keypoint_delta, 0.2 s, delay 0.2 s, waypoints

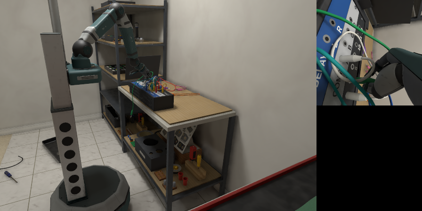R -52 404 1653, 57 82 -4, 15 -6 99, 0, tips 10 39 123, 17 61 125, 6 44 65. Base. Camera 1339, 0 35 94, 100 0 0

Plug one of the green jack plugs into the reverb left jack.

R501497501498501489501500507t506490502i498502501m500499510 B500500500
